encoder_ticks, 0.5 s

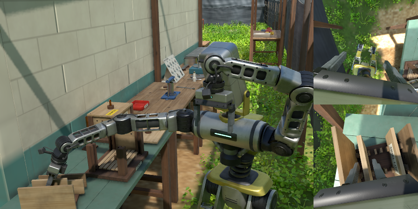R joints 84 62 -88 47 -106 65 39, 535 -642 153, 28 -34 -90, -77 -63 0, 38. L joints 154 20 -110 83 148 -104 59, 334 72 510, 0 0 -100, 0 -100 0, 110. Torso joints 386. Base. Camera 1220 539 906, -75 -59 -30, -61 79 -5
3004,2754,1042,2578,848,2784,2495,38,3796,2270,796,2987,3728,868,2723,110,386,0,0,2048

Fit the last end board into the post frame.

3020,2765,1044,2597,838,2799,2500,0,3796,2271,796,2988,3728,868,2723,110,386,0,0,2048
